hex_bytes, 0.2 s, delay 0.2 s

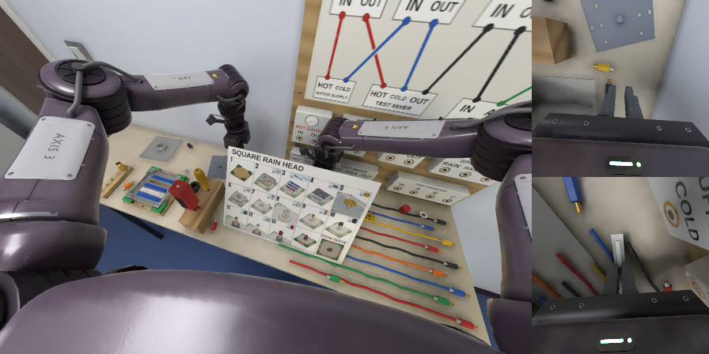R 187 592 366, 0 100 0, 72 -1 70, 5. L -102 518 486, 0 100 0, 32 0 95, 14. Base. Camera 635, 0 81 58, 100 0 0

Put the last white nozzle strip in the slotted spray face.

82D7DA5AA800800800FFF800800800800800800DFB800800800
